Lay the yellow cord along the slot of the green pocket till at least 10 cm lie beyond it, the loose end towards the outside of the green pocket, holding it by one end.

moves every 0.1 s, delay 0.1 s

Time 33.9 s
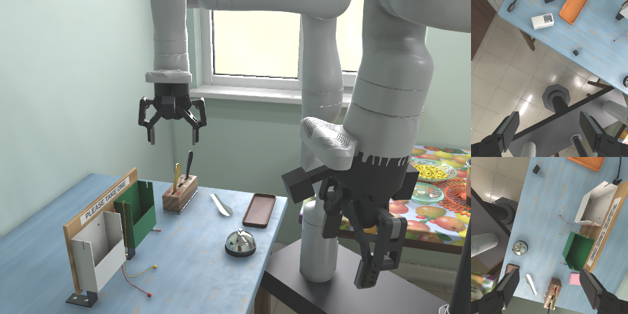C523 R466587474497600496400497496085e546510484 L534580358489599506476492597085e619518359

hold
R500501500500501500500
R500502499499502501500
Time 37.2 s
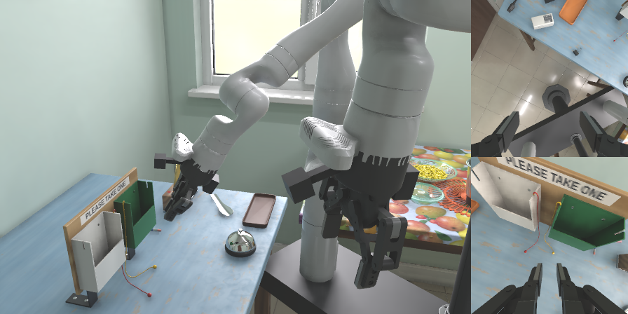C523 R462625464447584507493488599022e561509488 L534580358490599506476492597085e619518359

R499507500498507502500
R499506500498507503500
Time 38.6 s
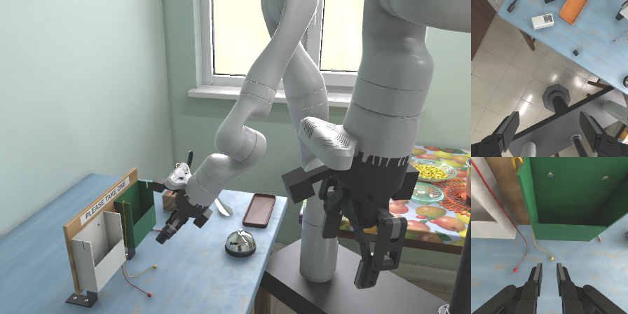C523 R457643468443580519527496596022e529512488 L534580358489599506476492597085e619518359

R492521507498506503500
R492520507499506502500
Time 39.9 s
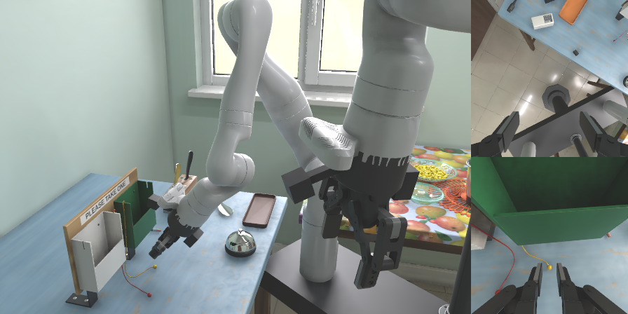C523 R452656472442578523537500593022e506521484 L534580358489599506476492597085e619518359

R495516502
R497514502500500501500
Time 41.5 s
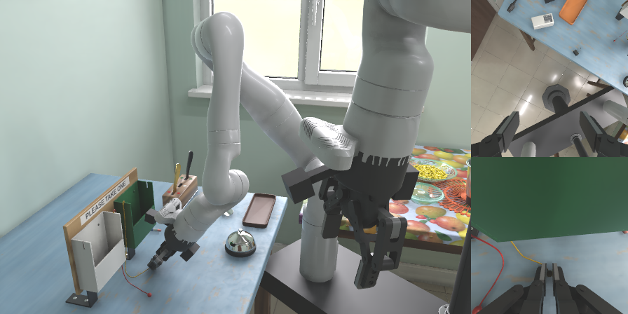C523 R449666473442578523537500593009e491530482 L534580358490599506476492597085e619518359

hold
hold
R501497499
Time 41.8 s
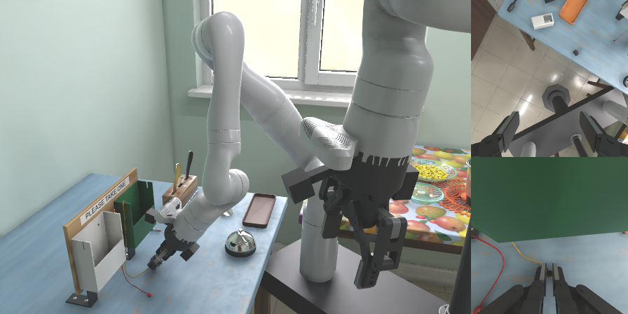C523 R449666473442578523537500593009e492530482 L534580358490599506476492597085e619518359

R504492499
R507484498500500499500
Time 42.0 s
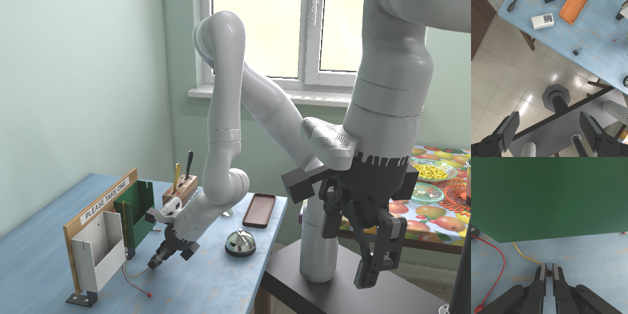C523 R449665472442578523537500593009e492530482 L534580358490599506476492597085e619518359

R510478497500501498500
R511474495499501498500e545474501
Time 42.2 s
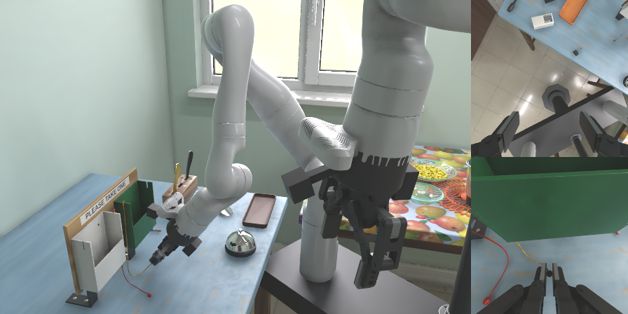C523 R451661472442578523537500593009e497527483 L534580358490599506476492597085e619518359

R511472494499500498500
R511471493499500498500
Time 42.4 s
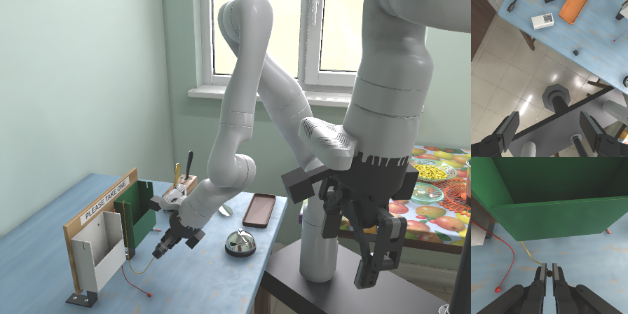C523 R453655471443579523537500593009e506521483 L534580358490599506476492597085e619518359

R511473491499501498500
R510474490499501497500
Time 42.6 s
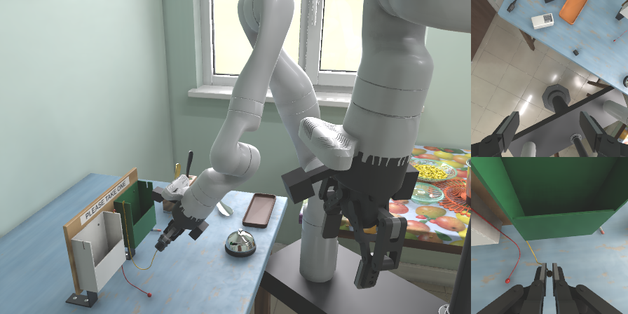C523 R456649469444580522537500593009e516516484 L534580358490599506476492597085e619518359

R509474489
R510474488500501498500
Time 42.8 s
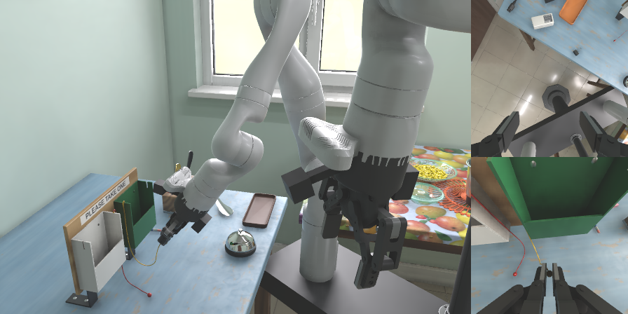C523 R458644467445581522538500593009e525513485 L534580358490599506476492597085e619518359

R510473486499501497500
R510472485499501497500
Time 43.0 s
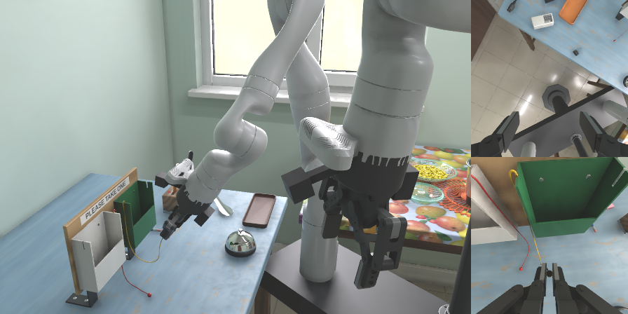C523 R461637464447582522538500592009e532512486 L534580358490599506476492597085e619518359

R510470485499501497500
R510465484499501497500
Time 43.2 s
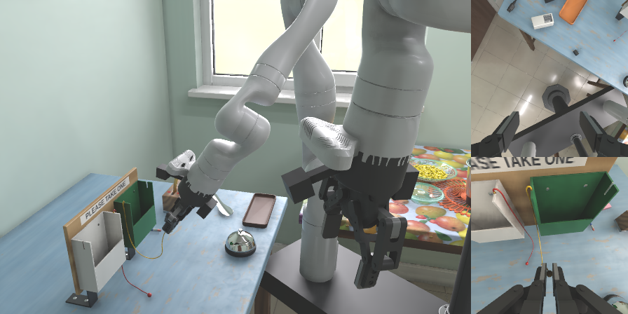C523 R463631461448583521539500592009e539510487 L534580358490599506476492597085e619518359

R510461484499501497500
R511457489499501497500
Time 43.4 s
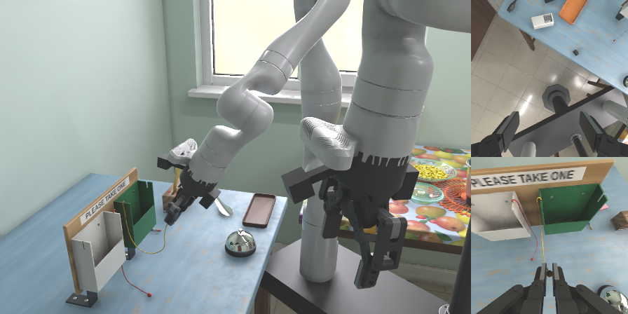C523 R465622457450584521539501592009e546510488 L534580358490599506476492597085e619518359

R510453495500501497500
R508450501
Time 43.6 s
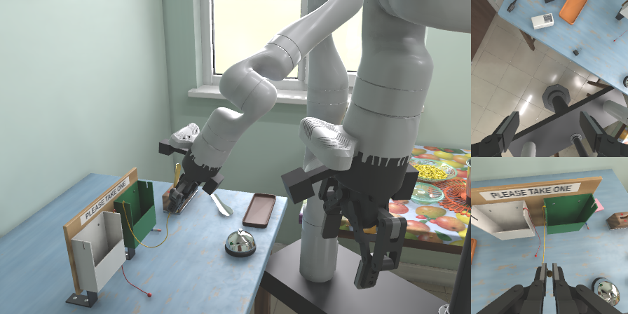C523 R468613455451585520539501592009e553509489 L534580358490599506476492597085e619518359

R506449506
R505448512500500500500
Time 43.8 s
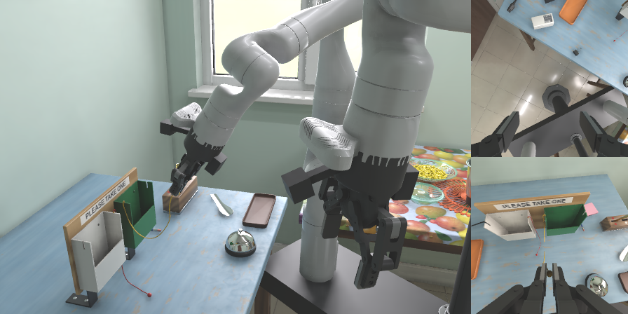C523 R469602455452585520539500592009e561509489 L534580358490599506476492597085e619518359

R503450517
R499455526
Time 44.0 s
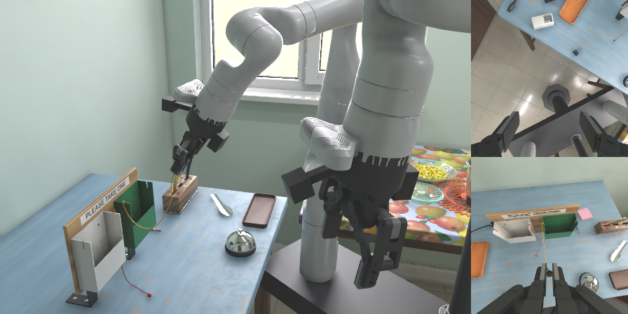C523 R470590458451585520539501592009e569510490 L534580358490599506476492597085e619518359

R494460534501501500500
R490469542
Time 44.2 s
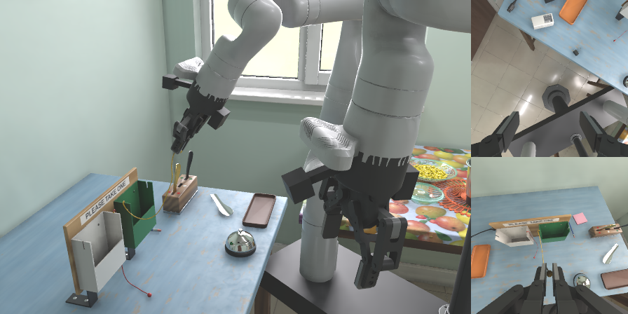C523 R470581464451585520539500592009e575511490 L534580358490599506476492597085e619518359

R486477546
R484486550500500501500
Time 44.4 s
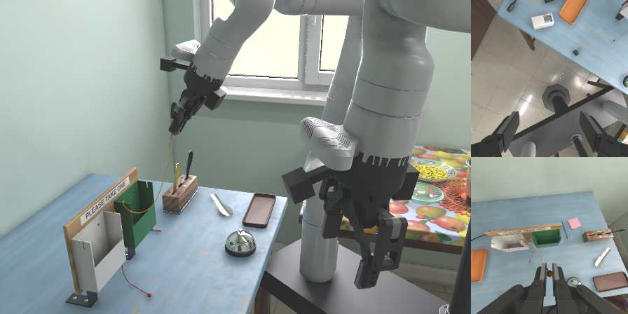C523 R468575473452585521539500592009e578512489 L534580358490599506476492597085e619518359

R484491550
R485498547
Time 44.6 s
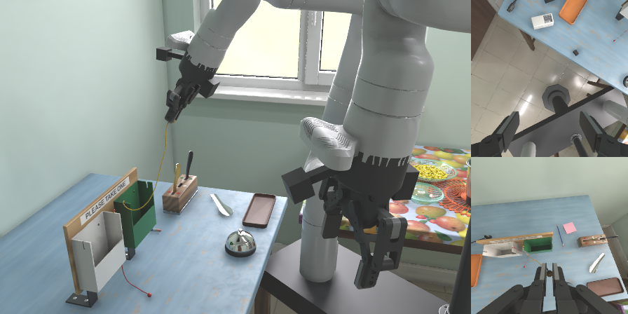C523 R464572484451585520539500592009e578512489 L534580358490599506476492597085e619518359

R485505543501501501500
R487512540
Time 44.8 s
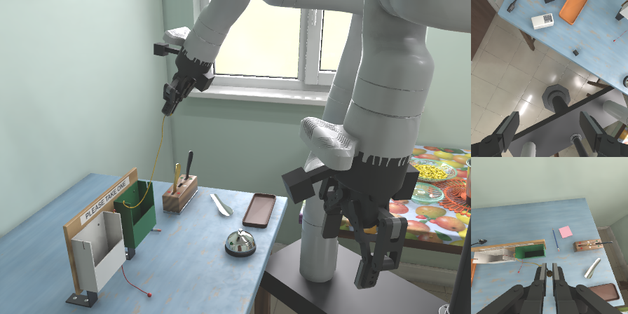C523 R461572494451585520539500592009e578512488 L534580358489599506476492597085e619518359

R488517538
R489521535
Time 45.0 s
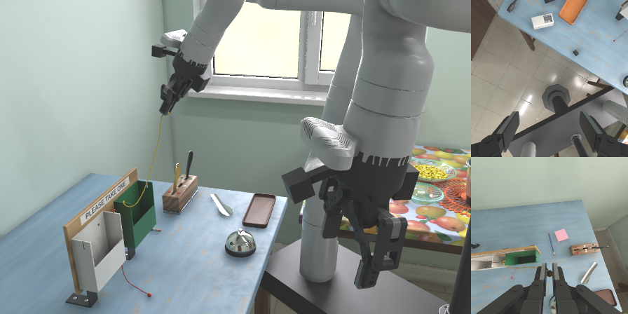C523 R458575503451584521540500592009e576512488 L534580358489599506476492597085e619518359

R489523533
R491521528
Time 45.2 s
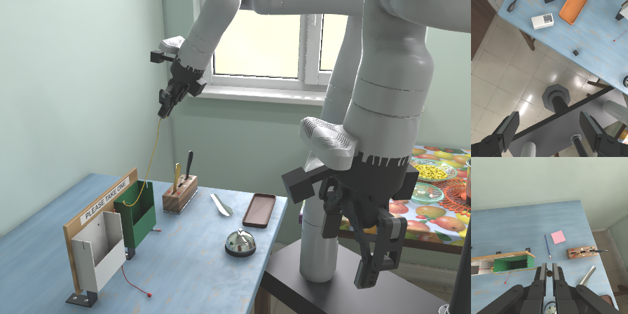C523 R455580511451584521539500592009e574511488 L534580358489599506476492597085e619518359

R493519523
R495513515
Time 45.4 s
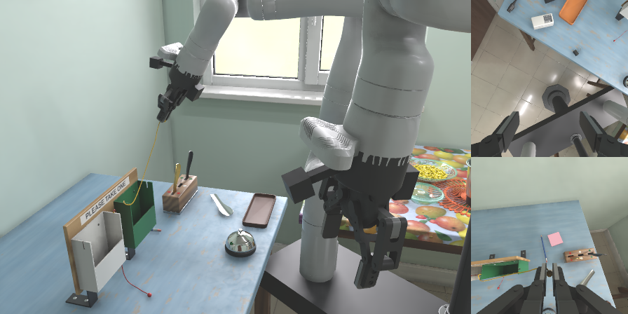C523 R454584517451584521540500592009e571511488 L534580358489599506476492597085e619518359

R497508509500499500500
R499503504
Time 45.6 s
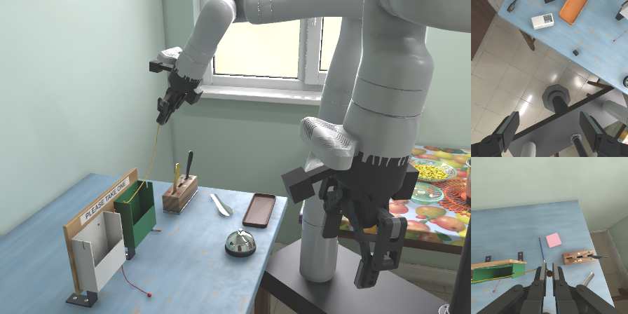C523 R453586520450584521539500592009e569510488 L534580358489599506476492597085e619518359

R500502501500500500500
hold
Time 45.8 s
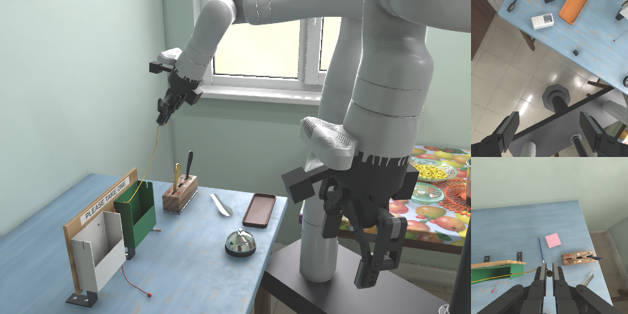C523 R452587520450584521539500592009e569510488 L534580358489599506476492597085e619518359

hold
hold
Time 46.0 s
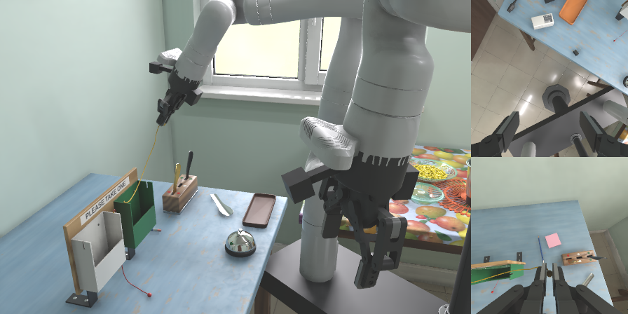C523 R452587520450584521539500592009e569510488 L534580358490599506476492597085e619518359

hold
hold
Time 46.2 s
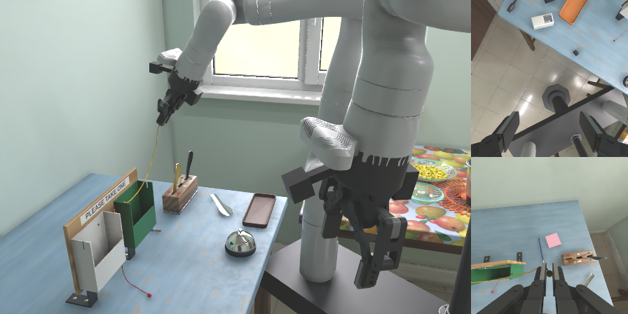C523 R452587520450584521539500592009e569510488 L534580358490599506476492597085e619518359

hold
hold
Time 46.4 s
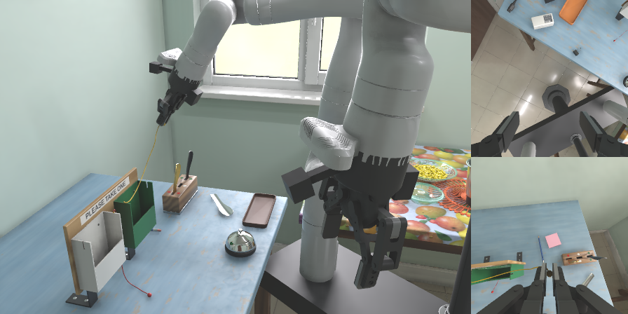C523 R452587520450584521539500592009e569510488 L534580358490599506476492597085e619518359

hold
hold
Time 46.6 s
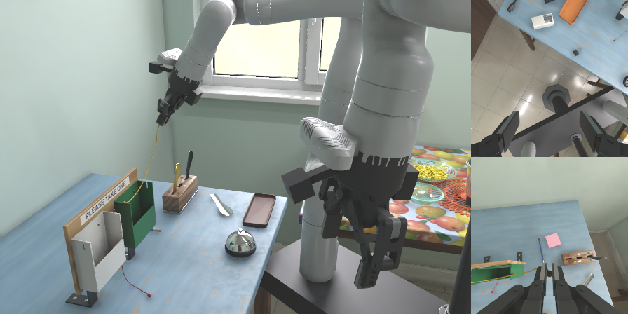C523 R452587520450584521539500592009e569510488 L534580358490599506476492597085e619518359

hold
hold
